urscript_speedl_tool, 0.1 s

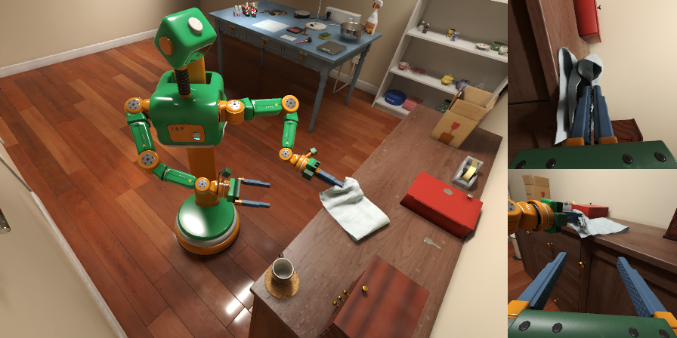R 79 724 562, 99 11 -6, -6 0 -100, 80. L 347 705 603, 83 9 -56, 4 -99 -11, 3. Camera 1554, 3 72 69, 100 -5 0

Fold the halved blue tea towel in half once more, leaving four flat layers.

speedl(in_tool([0.000, 0.000, 0.000, 0.00, 0.00, 0.00]), a=5) # right
rq_move(0) # right
speedl(in_tool([0.006, -0.019, -0.005, 0.00, 0.00, 0.00]), a=5) # left
rq_move(254) # left
